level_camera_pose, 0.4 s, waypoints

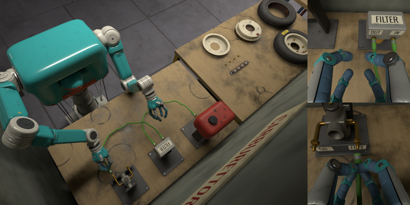R -140 1080 110, 42 66 -62, -85 53 -1, 2, tips 0 -4 117, 5 0 116, 0 11 121, -12 0 121. L 133 994 373, 46 67 -58, -25 -53 -81, 32, tips 0 23 123, 22 0 123, 0 -23 123, -23 0 123. Base. Camera 1164, 9 90 42, 100 -9 0
R465770278542566438415553499002t500500500i500500500m500500500r500500500 L533749343546567442475447419032t500500500i500500500m500500500r500500500 B500500500

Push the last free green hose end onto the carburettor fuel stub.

R467771275543564437416554498000t500518485i472500474m500463465r537500464 Lt500500499m500500501
